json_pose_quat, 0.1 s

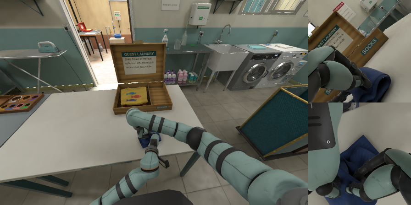R 457 -45 846, 25 -72 -65, -22 61 -76, 4, tips 16 29 105, 17 48 105, 6 45 104. L 432 -79 834, 55 -14 -82, -79 20 -57, 0, tips 10 -44 103, 17 -32 101, 3 -43 106. Base. Head -9 37. Camera 126 -13 1410, 73 -12 -68, -15 -99 1
{"right": {"position": [0.457, -0.045, 0.846], "rotation": [0.071, -0.155, 0.895, -0.412], "gripper": 0.004, "thumb": [0.016, 0.029, 0.105], "index": [0.017, 0.048, 0.105], "middle": [0.006, 0.045, 0.104]}, "left": {"position": [0.432, -0.079, 0.834], "rotation": [0.184, -0.586, 0.753, -0.238], "gripper": 0.000, "thumb": [0.010, -0.044, 0.103], "index": [0.017, -0.032, 0.101], "middle": [0.003, -0.043, 0.106]}, "base": [0.000, 0.000, 0.000], "head": [-0.151, 0.650]}

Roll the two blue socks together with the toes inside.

{"right": {"position": [0.457, -0.045, 0.847], "rotation": [0.071, -0.154, 0.895, -0.412], "gripper": 0.007, "thumb": [0.013, 0.024, 0.105], "index": [0.017, 0.055, 0.105], "middle": [0.005, 0.055, 0.105]}, "left": {"position": [0.433, -0.079, 0.833], "rotation": [0.183, -0.586, 0.753, -0.238], "thumb": [0.019, -0.078, 0.078], "index": [0.014, -0.013, 0.087], "middle": [0.005, -0.026, 0.096]}, "head": [-0.153, 0.650]}
